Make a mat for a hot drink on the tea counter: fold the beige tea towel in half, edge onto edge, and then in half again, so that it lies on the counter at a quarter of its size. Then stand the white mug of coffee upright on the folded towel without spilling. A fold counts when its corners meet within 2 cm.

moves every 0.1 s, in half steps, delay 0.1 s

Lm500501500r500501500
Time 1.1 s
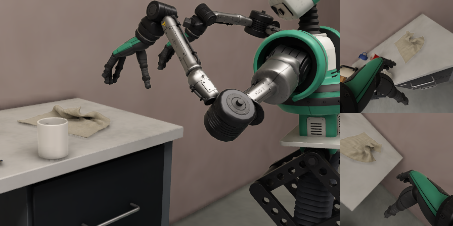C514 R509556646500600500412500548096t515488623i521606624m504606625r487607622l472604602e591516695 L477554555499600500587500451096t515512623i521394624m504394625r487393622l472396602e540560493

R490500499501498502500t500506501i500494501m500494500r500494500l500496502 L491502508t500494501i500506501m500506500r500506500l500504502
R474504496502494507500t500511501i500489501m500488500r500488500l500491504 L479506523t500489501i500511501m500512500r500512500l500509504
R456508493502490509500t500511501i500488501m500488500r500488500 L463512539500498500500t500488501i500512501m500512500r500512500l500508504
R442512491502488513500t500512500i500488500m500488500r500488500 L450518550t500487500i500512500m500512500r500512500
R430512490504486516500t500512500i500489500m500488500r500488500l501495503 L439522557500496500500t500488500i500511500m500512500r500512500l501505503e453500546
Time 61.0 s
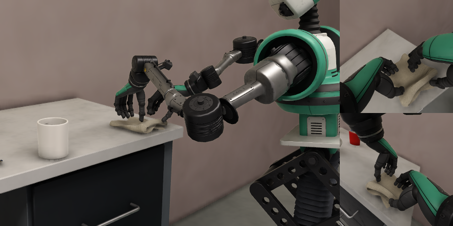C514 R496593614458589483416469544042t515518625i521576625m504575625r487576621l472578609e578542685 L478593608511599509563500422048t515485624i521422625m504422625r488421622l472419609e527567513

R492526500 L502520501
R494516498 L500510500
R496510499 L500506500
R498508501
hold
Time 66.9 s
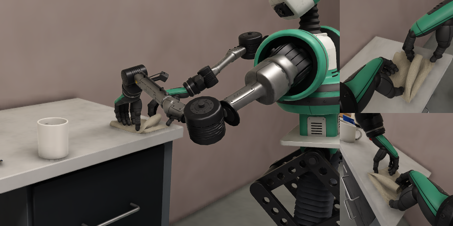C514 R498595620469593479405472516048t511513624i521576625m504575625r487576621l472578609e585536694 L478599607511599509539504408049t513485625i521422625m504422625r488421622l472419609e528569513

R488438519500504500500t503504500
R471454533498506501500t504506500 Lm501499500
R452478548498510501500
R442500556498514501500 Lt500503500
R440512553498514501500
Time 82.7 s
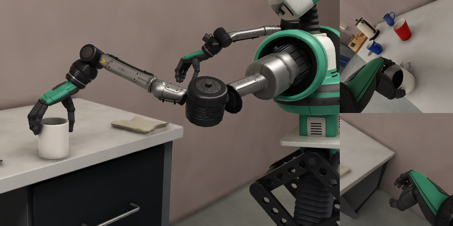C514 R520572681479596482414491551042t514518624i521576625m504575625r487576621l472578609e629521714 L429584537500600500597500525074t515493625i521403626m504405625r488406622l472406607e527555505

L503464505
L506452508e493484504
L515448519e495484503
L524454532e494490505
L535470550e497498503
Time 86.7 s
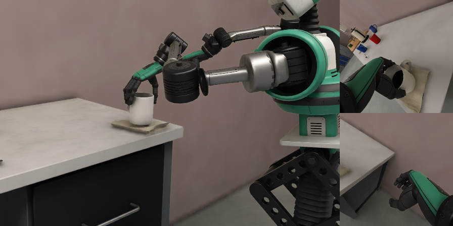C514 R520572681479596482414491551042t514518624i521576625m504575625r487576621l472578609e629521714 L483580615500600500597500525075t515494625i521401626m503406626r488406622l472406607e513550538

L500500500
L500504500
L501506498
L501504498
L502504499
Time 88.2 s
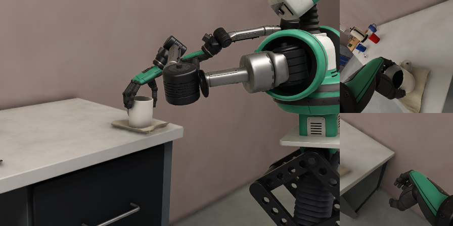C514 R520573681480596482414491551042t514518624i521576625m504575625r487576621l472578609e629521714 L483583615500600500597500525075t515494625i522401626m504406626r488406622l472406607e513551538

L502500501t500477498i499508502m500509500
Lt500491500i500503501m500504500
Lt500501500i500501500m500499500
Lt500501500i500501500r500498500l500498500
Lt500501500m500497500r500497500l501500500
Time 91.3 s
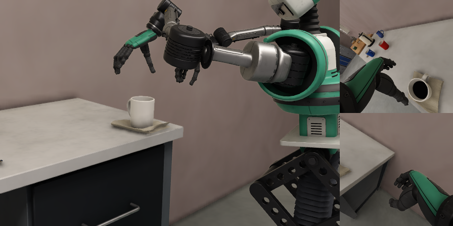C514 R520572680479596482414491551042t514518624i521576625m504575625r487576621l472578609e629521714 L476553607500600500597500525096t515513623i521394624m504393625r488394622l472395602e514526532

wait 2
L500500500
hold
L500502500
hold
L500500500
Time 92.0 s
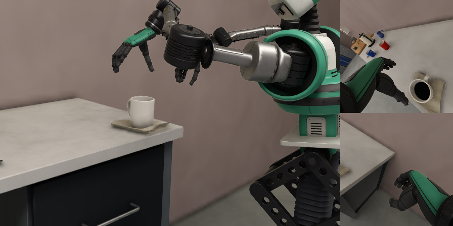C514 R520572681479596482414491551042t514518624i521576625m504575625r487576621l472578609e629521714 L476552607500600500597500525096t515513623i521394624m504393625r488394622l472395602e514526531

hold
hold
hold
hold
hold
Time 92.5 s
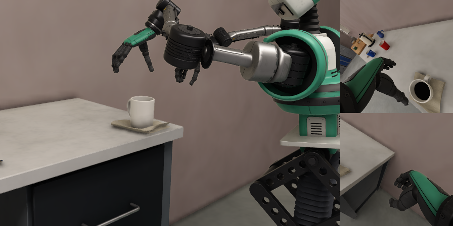C514 R520572681479596482414491551042t514518624i521576625m504575625r487576621l472578609e629521714 L476552607500600500597500525096t515513623i521394624m504393625r488394622l472395602e514526531

hold
hold
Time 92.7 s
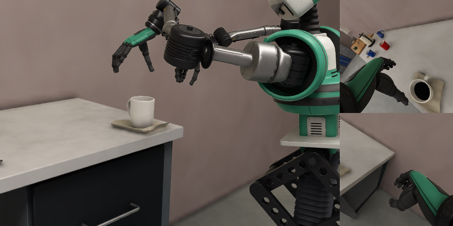C514 R520572681479596482414491551042t514518624i521576625m504575625r487576621l472578609e629521714 L476552607500600500597500525096t515513623i521394624m504393625r488394622l472395602e514526531

hold
hold
hold
hold
hold
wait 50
done
